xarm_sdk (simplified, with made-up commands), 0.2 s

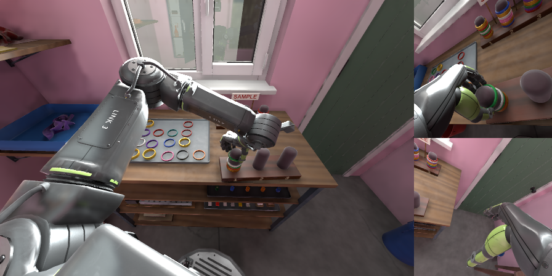R 450 -385 354, 0 0 -100, 100 0 0, 96, tips 15 -12 123, 21 106 124, 4 106 125, -13 107 122, -28 104 102. L 461 62 108, -1 0 -100, -76 -65 1, 52, tips 15 -11 124, 22 -78 126, 4 -78 126, -12 -71 122, -28 -73 109. Base. Head 23 43. Camera 98 30 511, 67 29 -68, 39 -92 0
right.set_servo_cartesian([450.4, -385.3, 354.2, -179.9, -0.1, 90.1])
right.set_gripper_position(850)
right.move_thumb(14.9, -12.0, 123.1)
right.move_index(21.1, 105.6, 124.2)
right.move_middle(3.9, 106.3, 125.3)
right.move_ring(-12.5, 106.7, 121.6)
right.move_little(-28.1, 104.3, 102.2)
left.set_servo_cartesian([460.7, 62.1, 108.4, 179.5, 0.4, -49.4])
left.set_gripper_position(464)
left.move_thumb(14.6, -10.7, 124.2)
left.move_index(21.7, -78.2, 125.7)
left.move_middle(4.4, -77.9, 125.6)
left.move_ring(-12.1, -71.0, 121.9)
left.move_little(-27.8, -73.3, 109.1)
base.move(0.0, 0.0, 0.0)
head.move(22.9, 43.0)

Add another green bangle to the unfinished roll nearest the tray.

right.set_servo_cartesian([450.2, -385.3, 354.3, -179.9, -0.1, 90.1])
left.set_servo_cartesian([461.1, 63.0, 86.5, 179.6, 0.3, -49.4])
left.set_gripper_position(331)
left.move_thumb(14.9, -22.9, 123.3)
left.move_index(21.3, -71.4, 125.1)
left.move_middle(4.7, -71.0, 124.3)
left.move_little(-27.8, -73.2, 109.0)
base.move(0.0, 0.1, 0.0)
